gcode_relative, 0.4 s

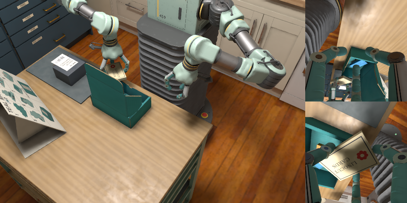R 415 -96 125, 0 0 -100, -99 11 0, 83, tips 0 -55 146, 40 22 147, -41 24 146. L 409 237 182, 9 -24 -97, 65 75 -13, 44, tips 0 30 146, 26 -15 147, -26 -15 146. Base. Camera 1082 609 1031, -51 -38 -77, -58 81 -1

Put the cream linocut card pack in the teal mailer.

T1 G91 G1 X55.3 Y65.0 Z-6.8 A-0.4 B-0.1 C12.3 S67.4
T2 G91 G1 X0.0 Y0.0 Z0.0 A0.0 B0.0 C0.0 S44.9
